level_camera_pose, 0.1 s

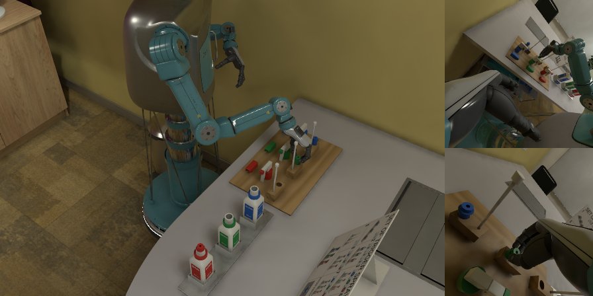R 280 1204 1214, -4 100 -6, 80 0 -60, 13, tips 15 32 124, 21 60 125, 4 60 126. L 17 1097 1598, -46 22 -86, -77 -58 27, 96, tips 15 12 123, 21 -106 124, 4 -106 125. Base. Camera 1281, -1 69 72, 100 1 0
R570801554496600494580500440013t500500500i500500500m500500500 L504774650454522414423442527096t500500500i500500500m500500500 B500500500

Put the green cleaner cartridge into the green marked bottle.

R570800554496600494580500440000t500504499i500498500m500497499 L504774649
